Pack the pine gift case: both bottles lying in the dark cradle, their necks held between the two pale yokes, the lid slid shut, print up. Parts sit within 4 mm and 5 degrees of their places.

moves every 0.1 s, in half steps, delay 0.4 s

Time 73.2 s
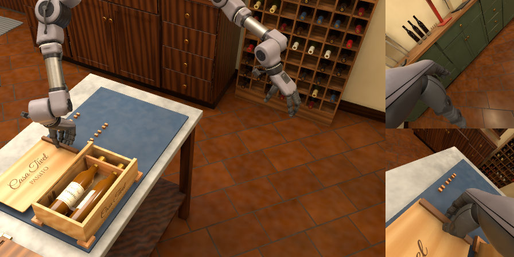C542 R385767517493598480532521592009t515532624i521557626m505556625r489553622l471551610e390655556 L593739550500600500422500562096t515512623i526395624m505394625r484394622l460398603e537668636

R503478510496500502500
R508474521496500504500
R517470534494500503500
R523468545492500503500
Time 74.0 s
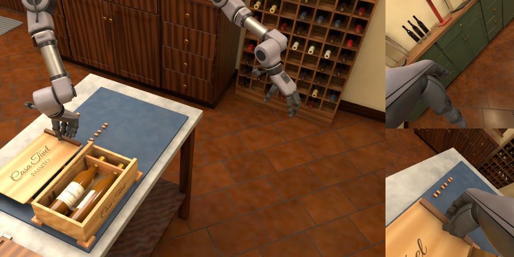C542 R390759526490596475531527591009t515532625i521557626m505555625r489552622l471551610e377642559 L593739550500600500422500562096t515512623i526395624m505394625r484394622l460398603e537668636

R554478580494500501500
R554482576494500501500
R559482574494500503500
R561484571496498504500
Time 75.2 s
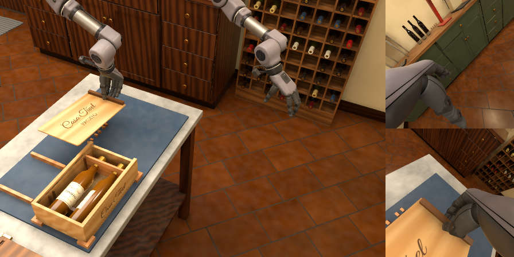C542 R427747570486593467527536589009t515532625i521557626m505555625r489552622l471551610e378653607 L593739550500600500422500562096t515512623i526395624m505394625r484394622l460398603e537668636

R586510505504494498500
R579512494504494498500
R568512487504494498500
R558512484504496496500
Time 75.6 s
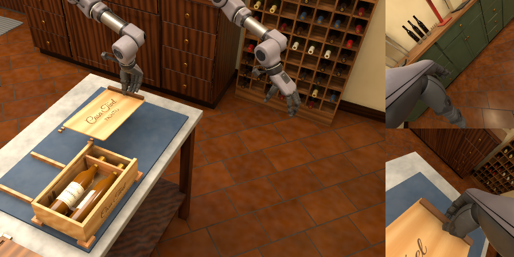C542 R446748576488594467524535591009t515532625i521557626m505555625r489552622l471551610e400667624 L593739550500600500422500562096t515512623i526395624m505394625r484394622l460398603e537668636

R540510482502498498500
R528508483502498498500m500496499r500494497
R515504490
R504500496
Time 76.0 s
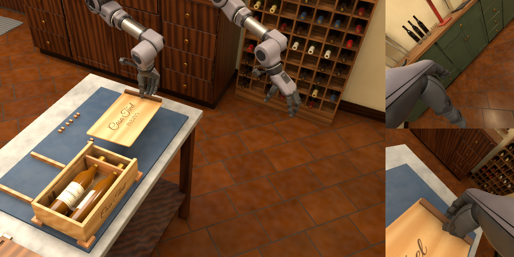C542 R462751574491595471521530593009t515532625i521557626m505555625r489552622l471551610e416675623 L593739550500600500422500562096t515512623i526395624m505394625r484394622l460398603e537668636

hold
hold
hold
hold
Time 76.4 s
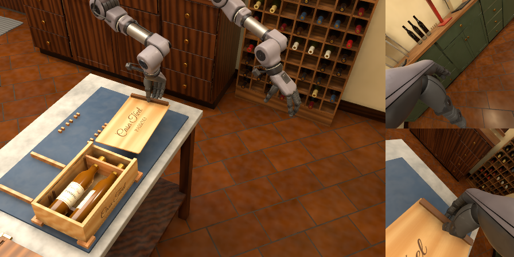C542 R465752572492596472520529594009t515532625i521557626m505555625r489552622l471551610e419677619 L593739550500600500422500562096t515512623i526395624m505394625r484394622l460398603e537668636

hold
R500500498498498502500
R498500496500496502500
R499498494502496500500
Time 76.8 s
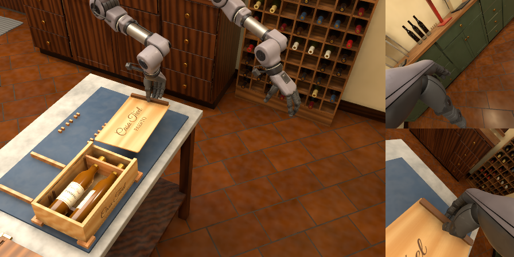C542 R465752572492596472520529594009t515532625i521557626m505555625r489552622l471551610e419677620 L593739550500600500422500562096t515512623i526395624m505394625r484394622l460398603e537668636

R495498491
R495498489500498500500
R495498489500498500500
R495498487
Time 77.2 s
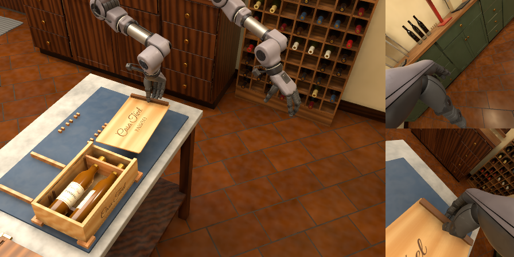C542 R465752571492596473518528594009t515532625i521557626m505555625r489552622l471551610e419677618 L593739550500600500422500562096t515512623i526395624m505394625r484394622l460398603e537668636

R495500487502500500500
R495500489
R495500489502502498500
R497500492500504498500
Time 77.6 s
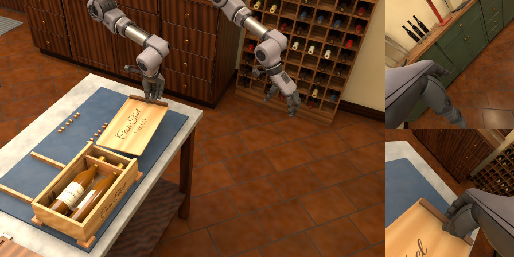C542 R464752569493596474517527595009t515532625i521557626m505555625r489552621l471551610e417678615 L593739550500600500422500562096t515512623i526395624m505394625r484394622l460398603e537668636

R499500494500506500500
R500500498500508500500
R500498496
R501498492498504500500
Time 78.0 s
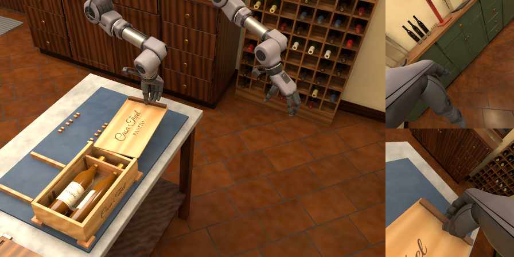C542 R463752567493597476519525595009t515532625i521557626m505555625r489552622l471551610e414678611 L593739550500600500422500562096t515512623i526395624m505394625r484394622l460398603e537668636

R503500488
R503500488498504502500
R503498490
R501498490
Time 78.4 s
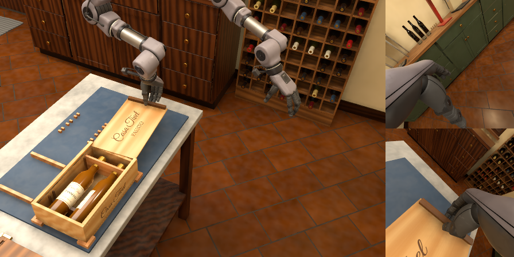C542 R463752566493597477523524594009t515532625i521556626m505555625r489553622l471551610e413678609 L593739550500600500422500562096t515512623i526395624m505394625r484394622l460398603e537668636

R501500488
R501500490
R503500494498502500500r501493496
hold
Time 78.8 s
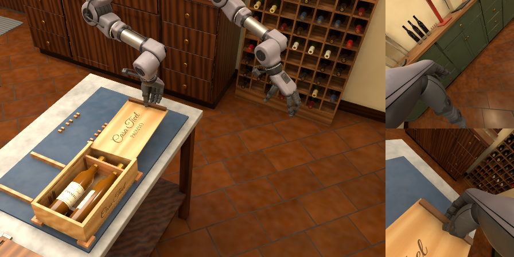C542 R464752563492597476524525594009t515532625i521556626m505555625r489553622l471551610e414678607 L593739550500600500422500562096t515512623i526395624m505394625r484394622l460398603e537668636

hold
R498498500
R500498498
R501498492500502500500
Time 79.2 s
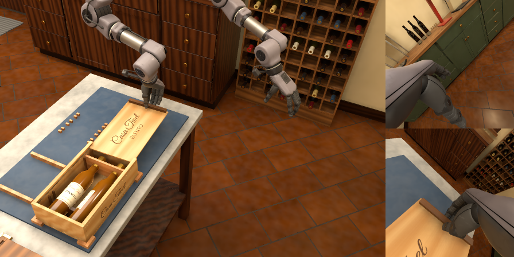C542 R464752562492597476525525593009t515532625i521556626m505555625r489552621l471551610e414678606 L593739550500600500422500562096t515512623i526395624m505394625r484394622l460398603e537668636

R502498482500504500500
R500500466500504502500
R495500453500506502500
R486498438
R477498427498504500500
R468498418
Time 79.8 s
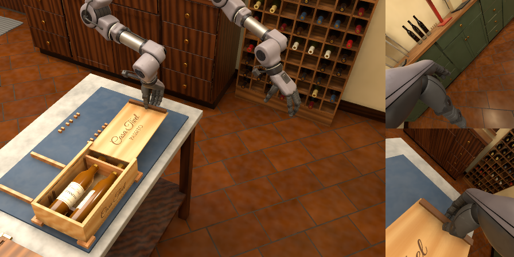C542 R464752560491597477527525593009t515532625i521556626m505555625r489552621l471551610e413679601 L593739550500600500422500562096t515512623i526395624m505394625r484394622l460398603e537668636

R463498414
R459498409
R459500409
R459500407
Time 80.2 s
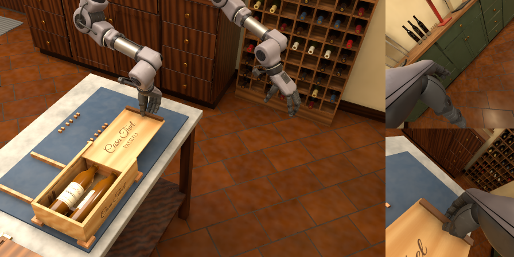C542 R460752543490597477530525592009t515532625i521556626m505555625r489552621l471551610e407676584 L593739550500600500422500562096t515512623i526395624m505394625r484394622l460398603e537668636

R461498411
R459498411
R461498413
R468498424
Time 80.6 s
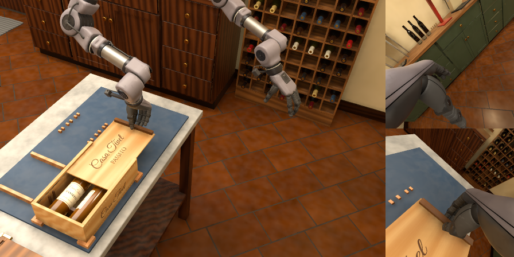C542 R451752523490597477530525592009t515532625i521556626m505555625r489552621l471551610e403670566 L593739550500600500422500562096t515512623i526395624m505394625r484394622l460398603e537668636

R474498439
R481498456
R485498468
R492498481
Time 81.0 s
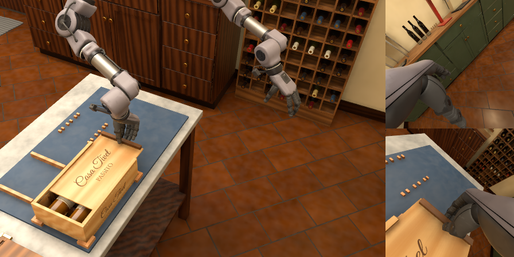C542 R443752507490597477530525592009t515532625i521556626m505555625r489552621l471551610e406665554 L593739550500600500422500562096t515512623i526395624m505394625r484394622l460398603e537668636

R495498489
hold
hold
Rt504531487r500494497
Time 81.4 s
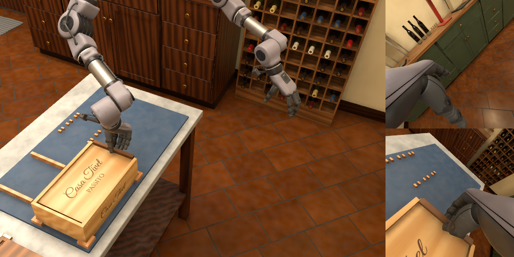C542 R439752497490597477530525592009t515532625i521557626m505556625r489552621l471551610e409664549 L593739550500600500422500562096t515512623i526395624m505394625r484394622l460398603e537668636

hold
R498500496500500500500t502523492i499487495m500497499r500496498
R498498498t501508498i500495499m500499500r500498499
Rt500499500i500501500m500501500r500500499
Rr500501500l500501500
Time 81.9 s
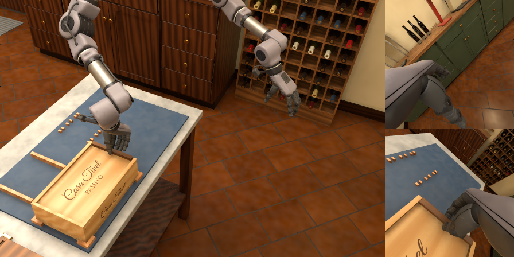C542 R439752497490597477530525592009t515532625i521557626m505556625r489552621l471551610e409664549 L593739550500600500422500562096t515512623i526395624m505394625r484394622l460398603e537668636

R500498498t500499500l500502500
R500496498i500500499m500501500r500501500
R500494498t500497499i500502499m500503499r500503500l499504500
R498488498t500495499i501508499m500508499r500505500l498509500
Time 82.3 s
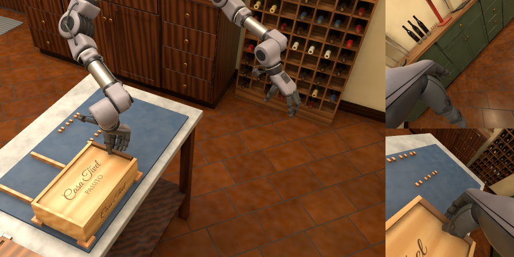C542 R439752497490597477530524592013t515530625i521559627m505557626r489554621l471551610e409664549 L593739550500600500422500562096t515512623i526395624m505394625r484394622l460398603e537668636

R500480500t500493500i501511499m500510500r499509500l498511500
R502468504t500492500i501511499m500511500r499514500l497513500
R503458508t500491500i501509500m500510500r499510500l497515500
R505446513t500494500m500507500r499510500
